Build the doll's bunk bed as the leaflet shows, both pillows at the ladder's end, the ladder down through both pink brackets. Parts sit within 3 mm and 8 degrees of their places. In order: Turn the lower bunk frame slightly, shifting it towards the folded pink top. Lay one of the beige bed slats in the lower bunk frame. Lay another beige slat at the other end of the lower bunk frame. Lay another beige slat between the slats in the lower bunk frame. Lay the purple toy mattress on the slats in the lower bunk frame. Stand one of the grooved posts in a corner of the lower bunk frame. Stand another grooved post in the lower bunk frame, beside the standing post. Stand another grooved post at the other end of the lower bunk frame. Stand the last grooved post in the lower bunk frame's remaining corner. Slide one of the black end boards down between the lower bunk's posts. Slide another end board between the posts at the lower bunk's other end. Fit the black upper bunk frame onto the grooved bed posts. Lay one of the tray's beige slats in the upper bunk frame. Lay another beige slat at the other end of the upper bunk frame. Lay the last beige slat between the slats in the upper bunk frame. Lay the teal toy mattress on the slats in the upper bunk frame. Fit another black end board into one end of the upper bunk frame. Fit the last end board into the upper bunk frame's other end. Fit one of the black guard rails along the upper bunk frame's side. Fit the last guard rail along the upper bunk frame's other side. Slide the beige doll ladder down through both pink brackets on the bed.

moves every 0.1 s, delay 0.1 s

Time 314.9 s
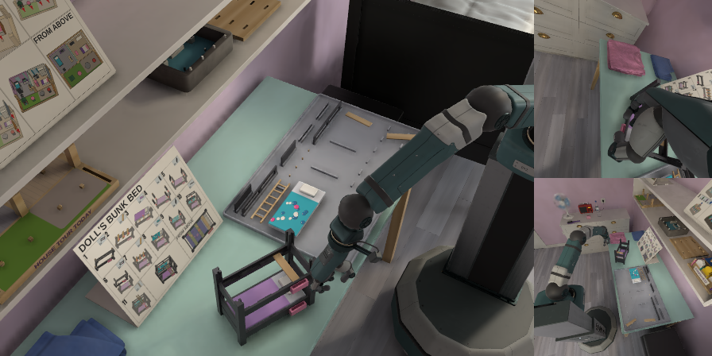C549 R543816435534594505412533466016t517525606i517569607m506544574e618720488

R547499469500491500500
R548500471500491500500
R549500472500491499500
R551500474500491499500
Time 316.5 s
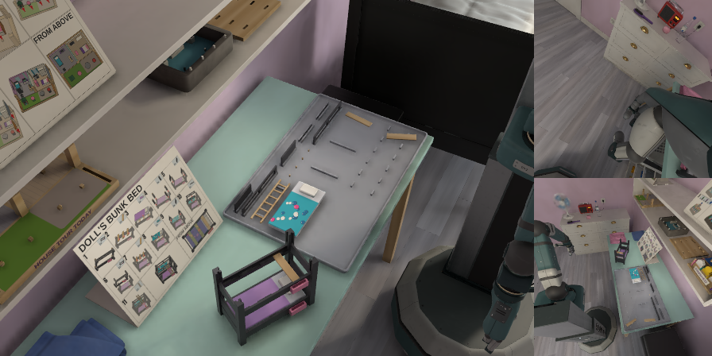C549 R633816407525594523445534423016t517525606i517569607m506544574e659695476

R557500505500489500500
R557500508500489500500
R556500511500489500500
R555499514500489500500
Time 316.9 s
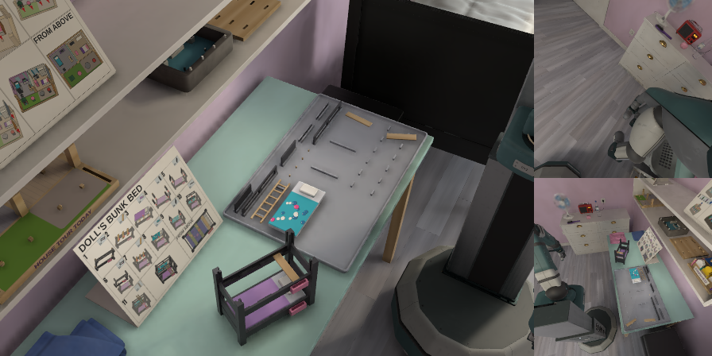C549 R656816410521594527459533415016t517525606i517569607m506544574e669691478

R555500517501489500500
R554500520501488500500
R553500522500488500500
R552500526500488500500
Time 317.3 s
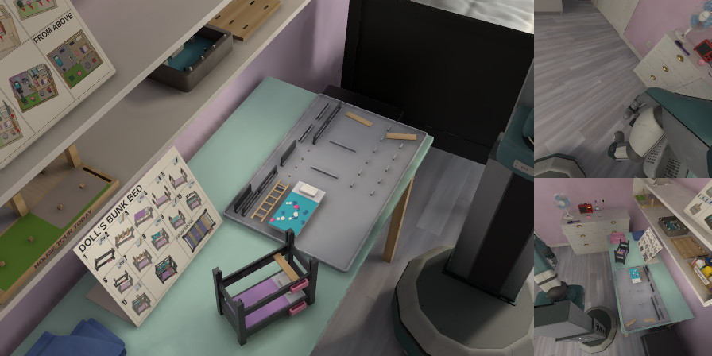C549 R678816418516594530475533409016t517525606i517569607m506544574e679687483

R547500526500489500500
R530499517501493500500
R512500506
hold
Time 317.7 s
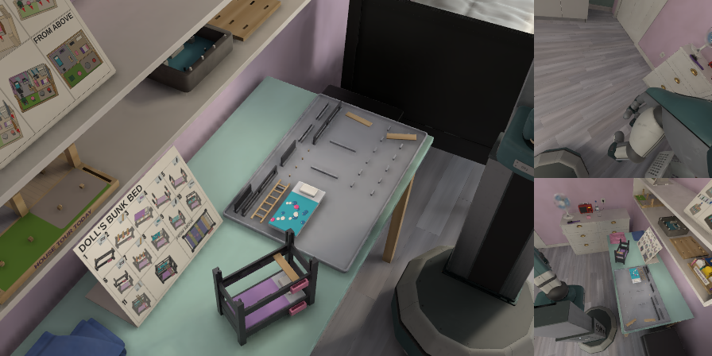C549 R691816426512594532485534407016t517525606i517569607m506544574e684684486

hold
hold
hold
B499500499
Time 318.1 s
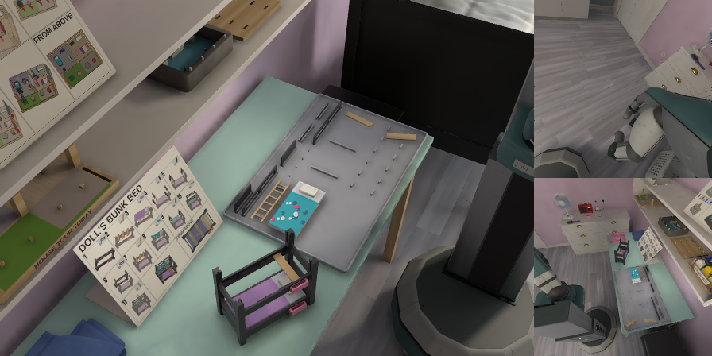C549 R691816426512594532485534407016t517525606i517569607m506544574e684684486

B497500494
B495500487
B493500480
B490500473
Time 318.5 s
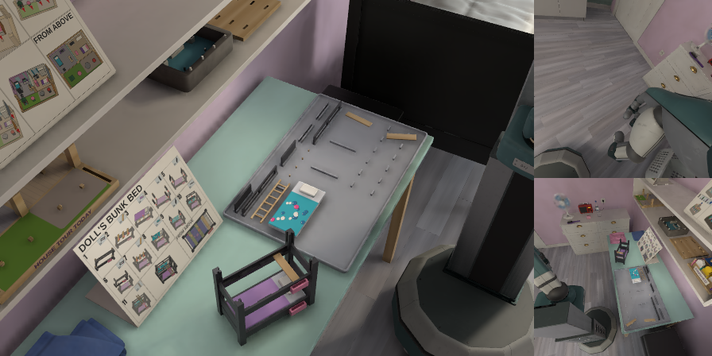C549 R688816427513594532482534408016t517525606i517569607m506544574e683684488

B487500466
B485501460
B482501454
R499500500 B480501450
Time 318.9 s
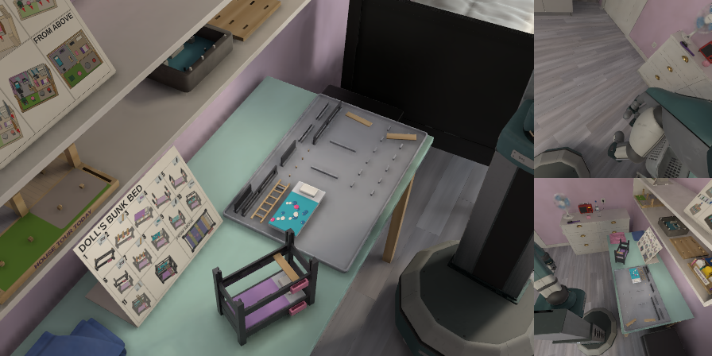C549 R679816434517594530471534411016t517525606i517569607m506544574e681684495

B478501445
B476501439
B474502434
R500499501499501500500 B473502429
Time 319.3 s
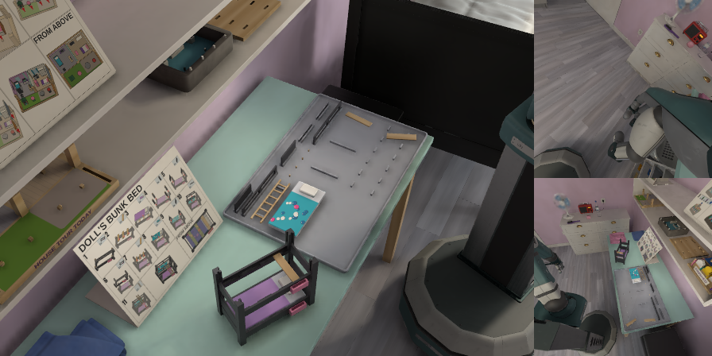C549 R665816446522594527455534417016t517525606i517569607m506544574e678685505

B472502427
R499500500500500500500 B470502424
B469502421
B468503419
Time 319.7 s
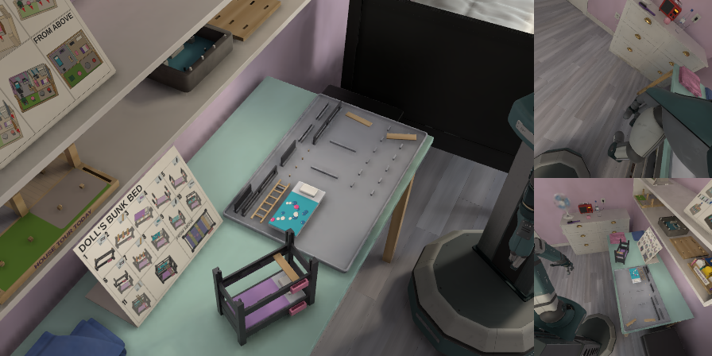C549 R652816464528594520437534430016t517525606i517569607m506544574e678684520

B468503417
B468503417
B467503417
B467503417
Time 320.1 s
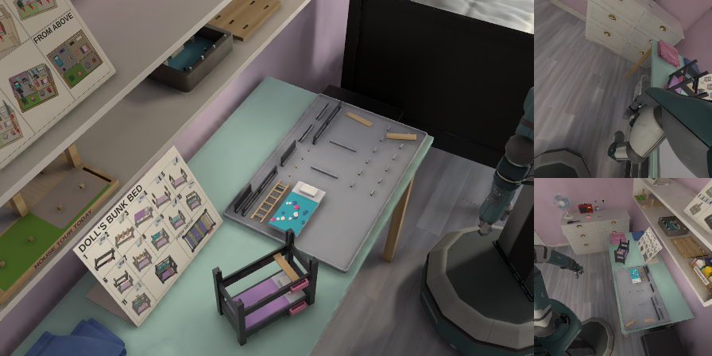C549 R642816488532594512421534448016t517525606i517569607m506544574e682684534

B467503418
B468503419
B469503420
B470503422
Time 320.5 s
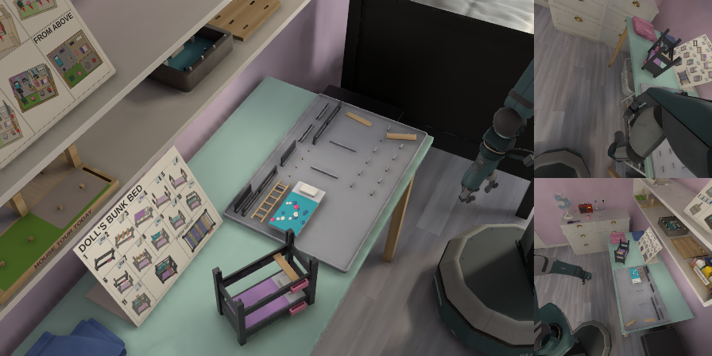C549 R640816512534594504411534470016t517525606i517569607m506544574e690684548

B471503426
B472502430
B473502434
R500500500 B475502436
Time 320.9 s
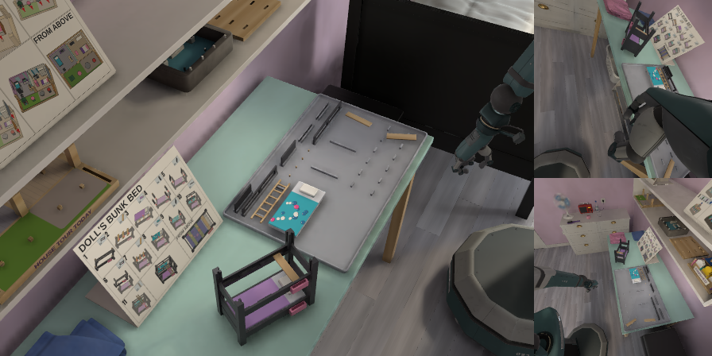C549 R642816534534594496406534490016t517525606i517569607m506544574e699684557

B477502440
R500500500 B479502446
B481502451
B484502457
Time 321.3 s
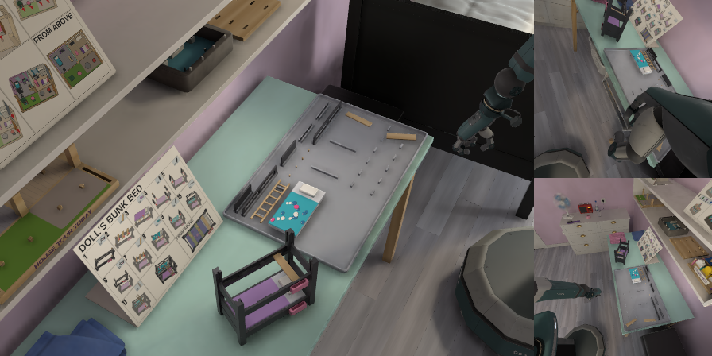C549 R647816550533594491406534506016t517525606i517569607m506544574e707684563

B486501463
B488501469
R500500500 B490501475
B493501481
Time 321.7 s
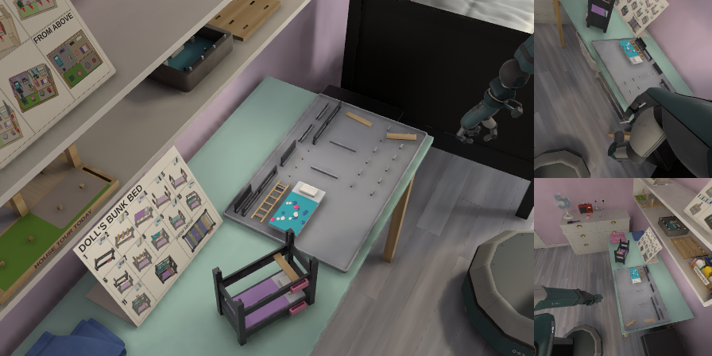C549 R652816558532594488407534514016t517525606i517569607m506544574e712684566

R500500500 B496501488
B499501493
B503501492
R500500500 B508501484
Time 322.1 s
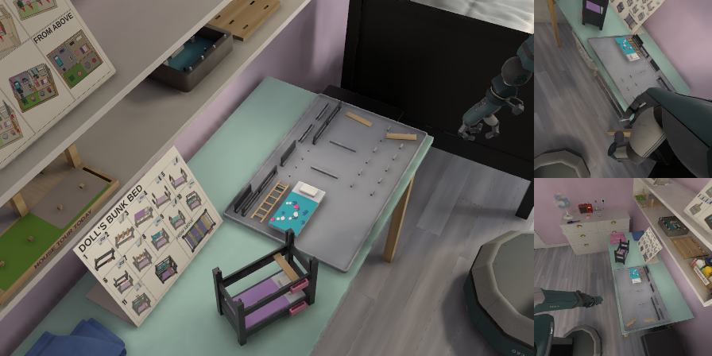C549 R652816560532594487407534516016t517525606i517569607m506544574e713684567

B514501472
B519500461
B524500450
R499500501 B529499441
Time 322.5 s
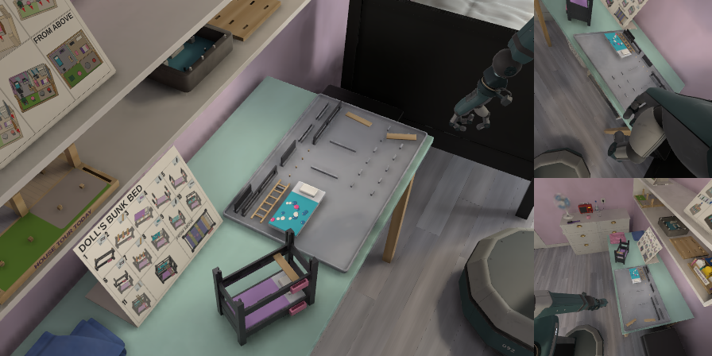C549 R646816574530594484409534524016t517525606i517569607m506544574e707684576

B534498431
R500500502 B537498424
B540497420
B543496415
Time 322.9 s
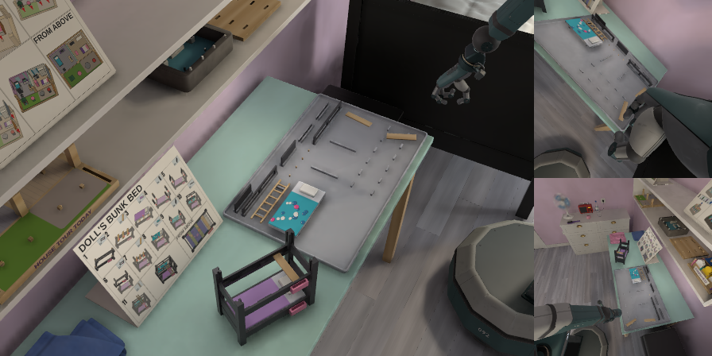C549 R639816607527594479415534541016t517525606i517569607m506544574e699684596

R500500501 B545496412
B545495412
B546495412
B546495416
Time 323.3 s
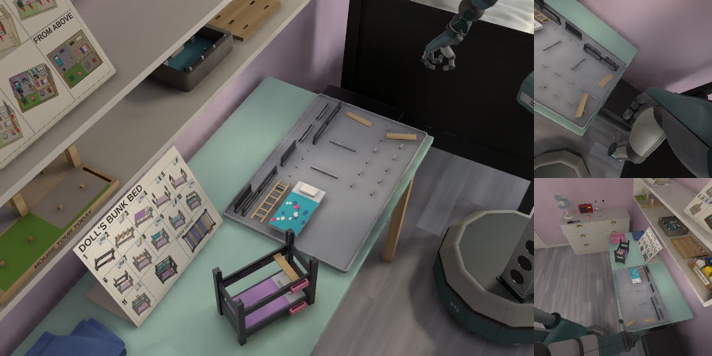C549 R639816649521594473428534561016t517525606i517569607m506544574e695684624

B545495419
B543495423
B540496430
B536496437
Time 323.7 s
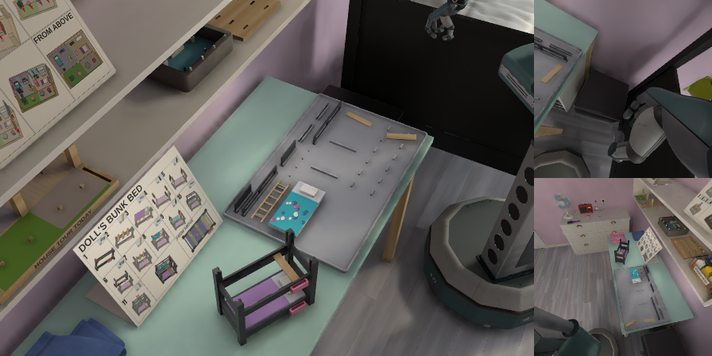C549 R649816688514594468445534576016t517525606i517569607m506544574e698684651

B533497443
R500500499 B528497453
B523497462
B518498470
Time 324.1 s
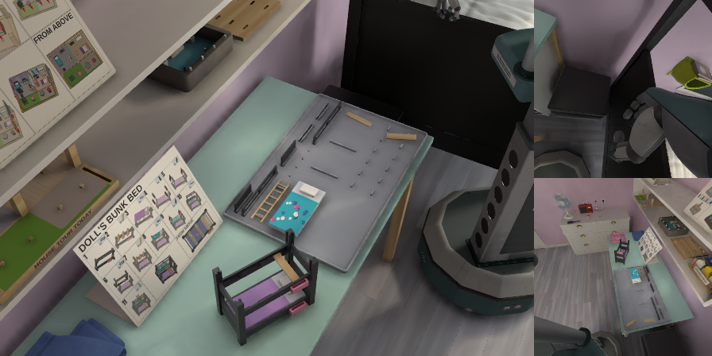C549 R661816712509594467457534584016t517525606i517569607m506544574e703684668

B513498481
B507498489
R500499499
R500499498
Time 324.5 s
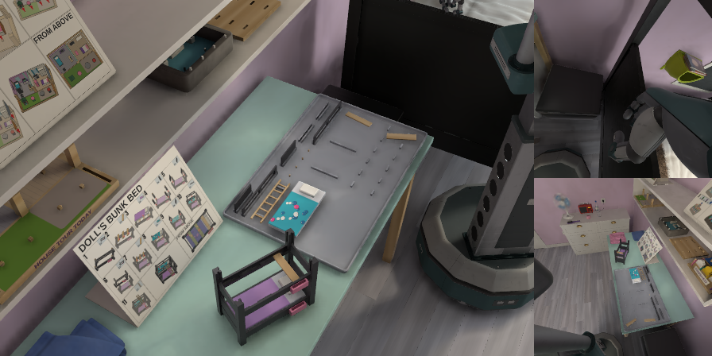C549 R664816718508594466460534585016t517525606i517569607m506544574e704684672

R500500499
hold
hold
hold
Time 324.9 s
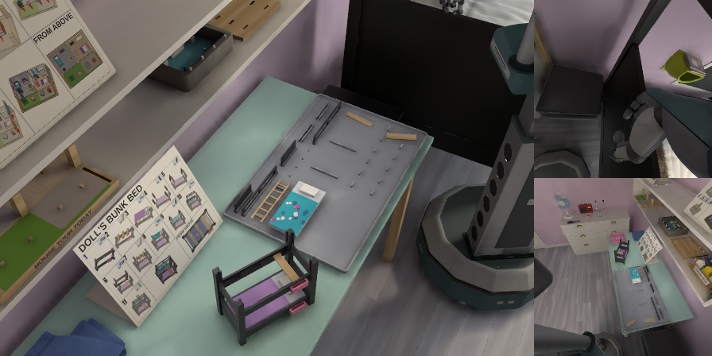C549 R664816718507594466460534585016t517525606i517569607m506544574e704684672

hold
Rt503501501i500503502m500500501 B500500500
Rt523512503i499517508m499501515
Rt542531497i500544507m498524543
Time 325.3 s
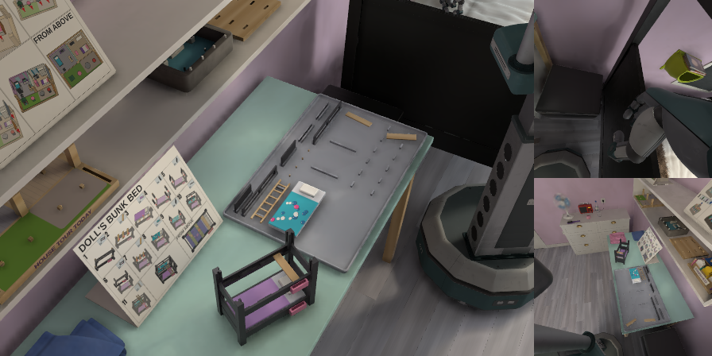C549 R664816718507594466460534585016t523527608i517573611m506543577e704684672

Rt546549484i506561494m497575546
Rt527558470i507555482m499606512
Rt500552468i508529485m500586485
Rt490533478i506513490
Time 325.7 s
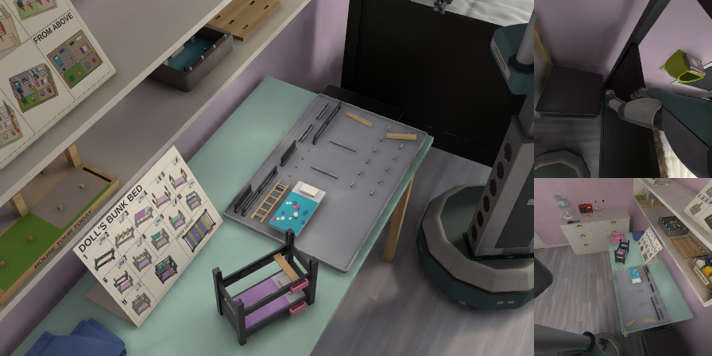C549 R664816718507594466460534585038t569587584i523639601m504642613e704684672

Rt491515489i503500501m501506495
Rt496498503i496480517m500481513
Rt495481512i491448529m499433520
Rt484466514i492422523m501403488
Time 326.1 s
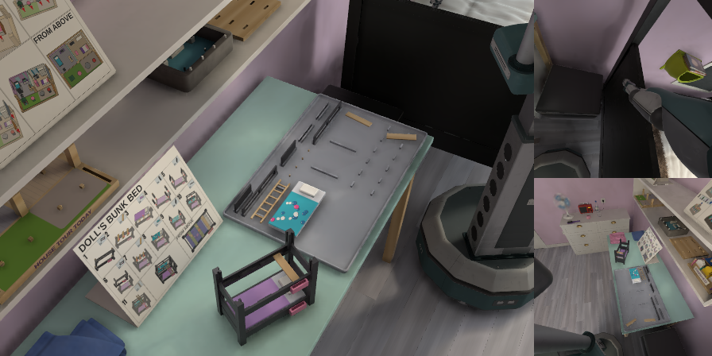C549 R664816718507594466460534585012t557596581i521621616m504626621e704684672

Rt472456504i496431510m502418460
Rt469460494m505458456
Ri500484497
Ri500495499m500497493
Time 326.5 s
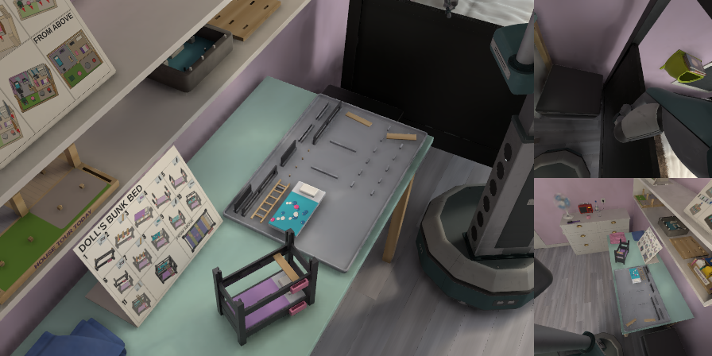C549 R664816718507594466460534585000t526549582i517554626m506544581e704684672

Rt496495498i500495499m500499494
R494504493501497501500t498498499m500500495
R481511480504491502500i501496499
R471517470506486504500
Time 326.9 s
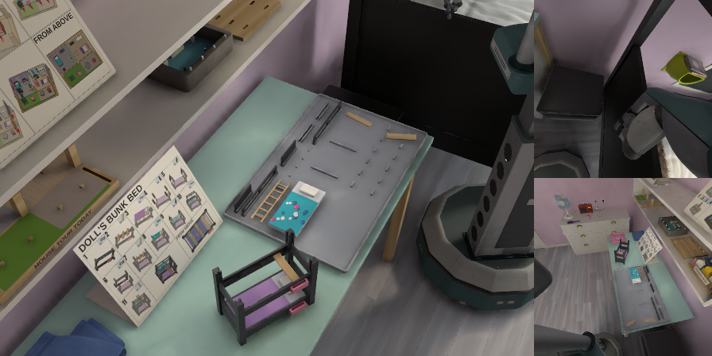C549 R660818715508595469455531584000t521544580i517549625m506543575e702685672

R468519465506484504500
R468519464506484505500
R467519463506485506500
R466519463506485506500
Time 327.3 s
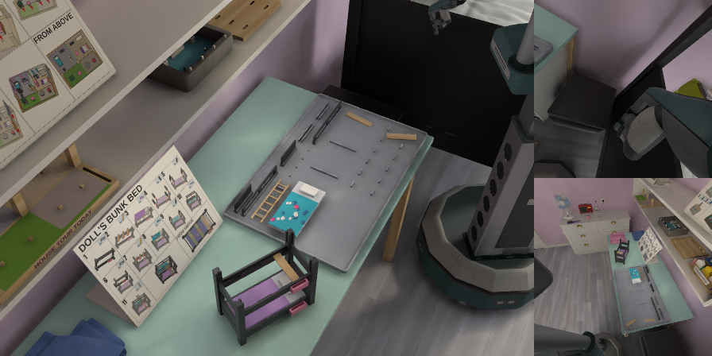C549 R647826701508598480435520573000t521544580i517548625m506543575e691689670

R466520462506484506500
R466520462505484506500
R466520462505485507500
R467520462505485507500
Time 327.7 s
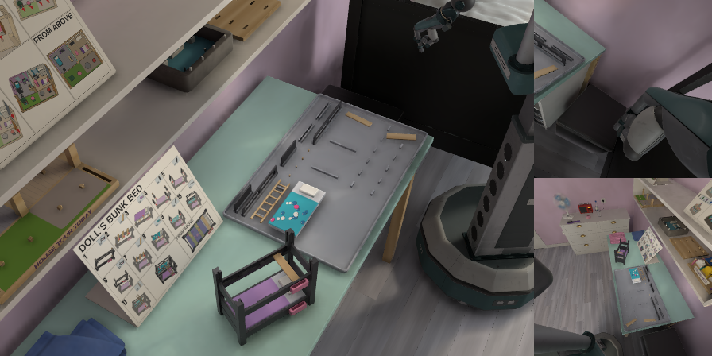C549 R632835687503599490418508557000t521544580i517548625m506543575e678696667

R467520461505486507500
R466520462504486508500
R467520462504486508500
R467520462504487508500
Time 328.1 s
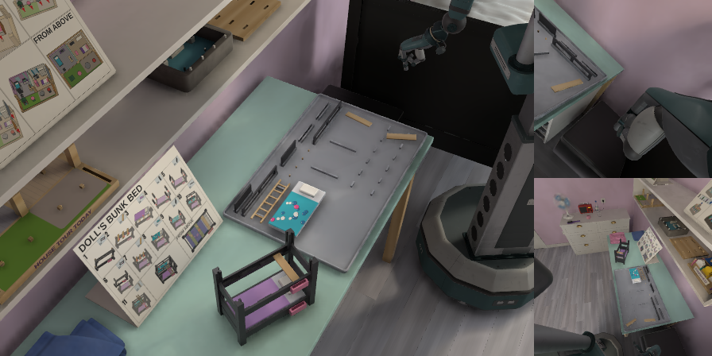C549 R618844672495600497408496538000t521544580i517548625m506543575e665706660

R467520462504487508500
R468520463503488508500
R468520463503489508500
R468521463503489508500
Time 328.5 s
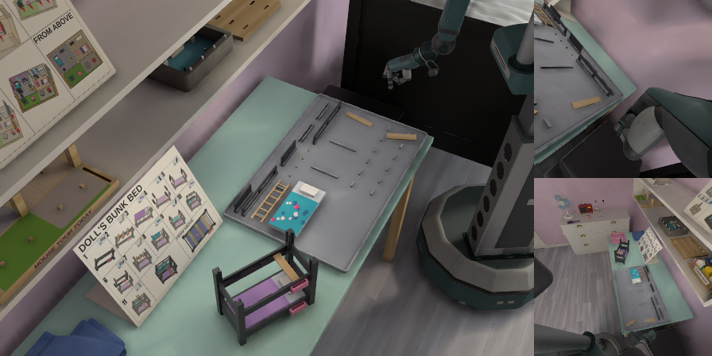C549 R604852657484599501403484521000t521544580i517548625m506543575e655718652

R469521464503489508500
R474523469502491507500
R484527480501495505500
R493524490
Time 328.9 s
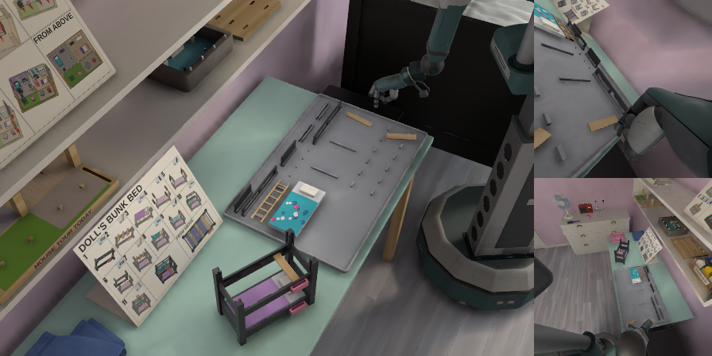C549 R592863646475597502403475508000t521544580i517548625m506543575e648732645

R497513496500499501500
hold
hold
hold
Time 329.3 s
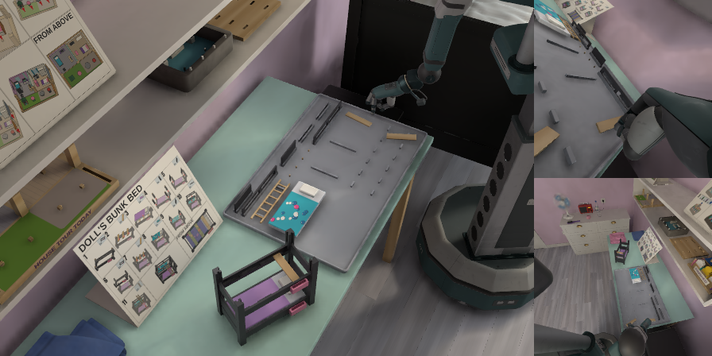C549 R592866645474597502404474507000t521544580i517548625m506543575e647735645

R500507500
R500514499
R500516499
R500516499
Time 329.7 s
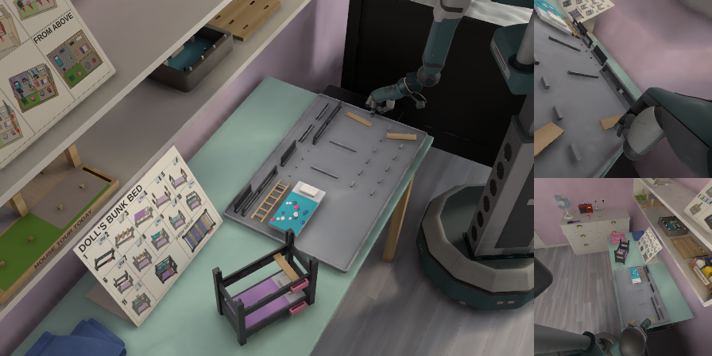C549 R591871644475597502404474507000t521544580i517548625m506543575e646740644

R499512498500499501500
R497508496
R495504493500498500500
R492501490500498500500
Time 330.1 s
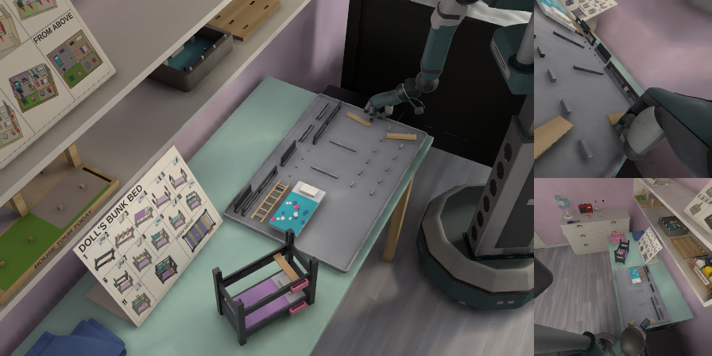C549 R590874643474597501404474506000t521544580i517548625m506543575e645744643

R491500488500498500500
R491500488500497500500
R491500488
R492500489500498500500
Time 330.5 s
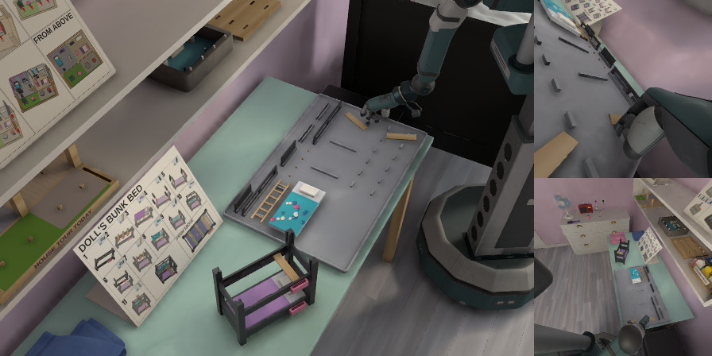C549 R586874638474596501404474502000t521544580i518548625m506543575e645745640

R494497492i499500500
R497491495500499500500
R499479498
R500470500
